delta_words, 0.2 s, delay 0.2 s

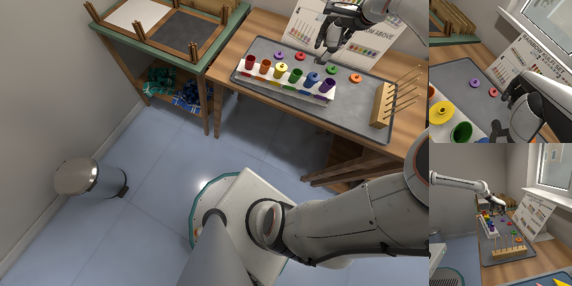R 387 430 531, 1 100 1, 22 -1 97, 34, tips 22 28 162, 22 105 163, 8 62 105, -14 57 93, -31 56 85. Base. Camera 550, 0 93 37, 100 0 0

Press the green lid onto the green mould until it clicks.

R right 74 down 6 away 18 ccw 16 open 1t499500500i500500500m500500500r500500500l500500500 B500500500
